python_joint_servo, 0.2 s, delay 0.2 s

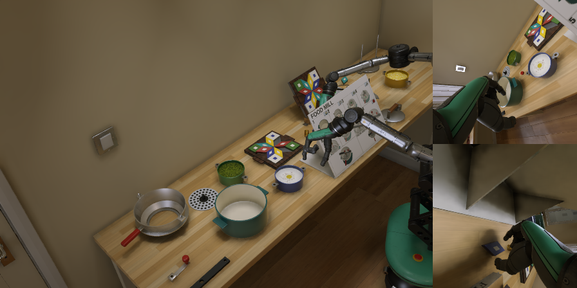R joints 83 32 -86 66 120 -56 -105, 610 -60 38, 41 20 -89, -43 90 0, 28, tips 15 17 124, 15 77 125, 6 44 74, -10 40 66, -21 39 60. L joints 96 83 -73 104 66 -69 -1, 538 468 247, 12 44 -89, -97 25 0, 36, tips 15 -12 124, 15 -81 126, 6 -44 74, -10 -40 66, -21 -39 60. Torso joints 237. Base. Camera 314 1643 1245, 37 -71 -60, -92 -37 -12
right.servo_j([1.452, 0.552, -1.505, 1.160, 2.096, -0.978, -1.830])
right.gripper.move(0.028)
right.move_thumb(0.015, 0.017, 0.124)
right.move_index(0.015, 0.077, 0.125)
right.move_middle(0.006, 0.044, 0.074)
right.move_ring(-0.010, 0.040, 0.066)
right.move_little(-0.021, 0.039, 0.060)
left.servo_j([1.669, 1.452, -1.271, 1.811, 1.157, -1.202, -0.023])
left.gripper.move(0.036)
left.move_thumb(0.015, -0.012, 0.124)
left.move_index(0.015, -0.081, 0.126)
left.move_middle(0.006, -0.044, 0.074)
left.move_ring(-0.010, -0.040, 0.066)
left.move_little(-0.021, -0.039, 0.060)
torso.move(0.237)
base.move(0.000, 0.000, 0.000)

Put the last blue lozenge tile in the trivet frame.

right.servo_j([1.433, 0.551, -1.501, 1.158, 2.088, -0.952, -1.840])
left.move_thumb(0.015, -0.011, 0.124)
left.move_little(-0.021, -0.039, 0.059)
